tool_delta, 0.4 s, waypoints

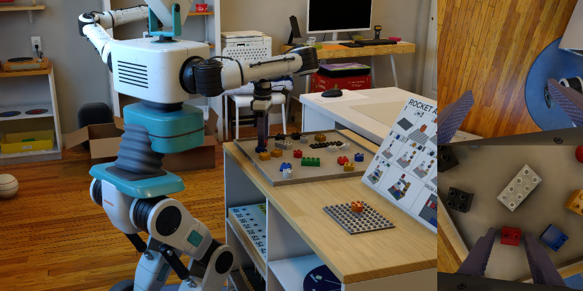R 154 614 1886, 0 100 0, -30 0 -96, 50. L -281 402 2291, 0 100 0, 67 0 -74, 128. Base. Camera 640, -1 32 95, 100 3 0

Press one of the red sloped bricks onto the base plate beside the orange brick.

R500500500500500500450 B500500500
